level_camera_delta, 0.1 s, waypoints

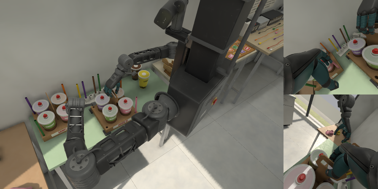R -124 934 842, -4 100 -4, -72 -5 -69, 24, tips 15 27 124, 21 66 126, 4 66 126, -13 67 121. L -299 926 677, 0 100 0, 48 0 -87, 65, tips 15 -7 124, 24 -87 126, 6 -87 125, -10 -40 66. Base. Camera 1151, 4 74 67, 100 -6 0

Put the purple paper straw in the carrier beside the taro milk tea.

R505456504499500501517t500488501i500512500m500512500r500509500 L493493549500499500479t500488500i500511500m500512500r500499499 B500500500
